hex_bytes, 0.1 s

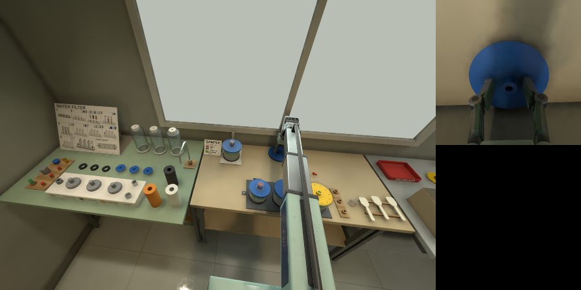R 397 771 784, 1 100 5, -99 0 13, 48. Base. Camera 801, 0 67 74, 100 0 0

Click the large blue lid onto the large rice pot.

800800800800800800DFA800800800
